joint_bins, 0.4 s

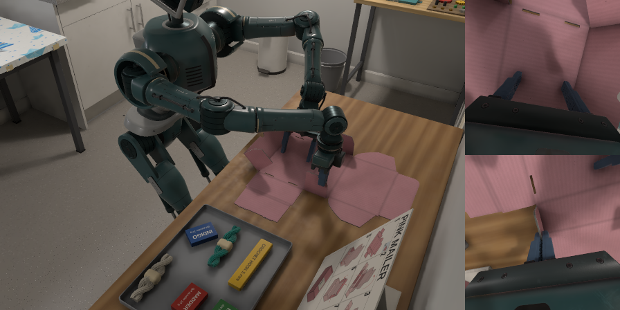R joints 92 11 -95 45 -86 88 -147, 619 -124 862, 0 -1 -100, 0 100 -1, 3. L joints 100 22 -115 90 112 -50 149, 480 2 818, 0 -38 -93, -100 0 0, 81. Torso joints 292. Base. Camera 872 -1025 1682, -41 66 -63, 85 53 0

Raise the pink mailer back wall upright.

136 155 127 188 121 119 162 0 128 128 128 129 128 128 128 190 128 128 128 128
